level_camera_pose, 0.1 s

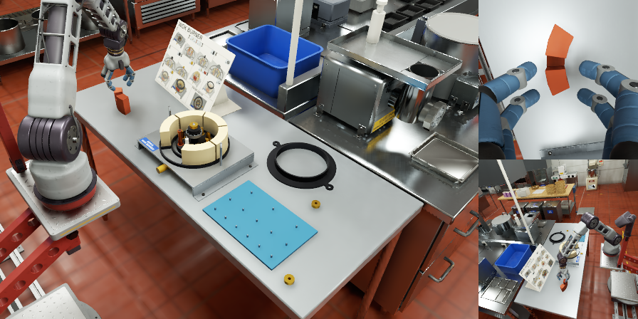R -462 879 1497, -10 98 17, 83 -1 56, 47, tips 19 -31 147, 18 31 146, -18 31 146, -18 -32 147. Base. Camera 1012, 2 65 76, 100 -3 0
R385720624490598517583499556047t500500500i500500500m500500500r500500500 B500500500

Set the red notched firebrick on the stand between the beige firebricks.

R382723627489598517586501551047t500500499
